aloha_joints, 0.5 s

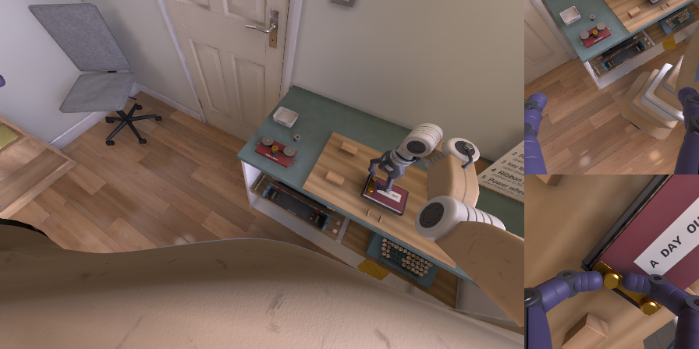R joints 35 11 18 55 -73 -92 -143, 435 -356 53, 0 0 -100, -96 -26 0, 16, tips 0 -16 130, 0 17 130. L joints 77 122 -12 140 -62 67 -164, 175 328 524, 40 -51 -76, -80 -60 -2, 126, tips 0 75 146, 0 -74 147. Torso joints 598. Base. Head 8 62. Camera 78 10 668, 46 7 -89, 15 -99 0
[1.350, 2.129, -0.205, 2.448, -1.086, 1.177, -2.864, 1.00, 0.000, 0.075, 0.146, 0.000, -0.074, 0.147, 0.609, 0.186, 0.313, 0.953, -1.277, -1.606, -2.495, 0.13, 0.000, -0.016, 0.130, 0.000, 0.017, 0.130, 0.598, 0.000, 0.000, 0.000, 0.147, 1.085]

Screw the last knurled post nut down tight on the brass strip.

[1.350, 2.129, -0.205, 2.448, -1.086, 1.177, -2.864, 1.00, 0.000, 0.075, 0.146, 0.000, -0.074, 0.147, 0.608, 0.187, 0.311, 0.953, -1.272, -1.601, -2.492, 0.00, 0.000, -0.009, 0.126, 0.000, 0.003, 0.123, 0.598, 0.000, 0.000, 0.000, 0.148, 1.085]
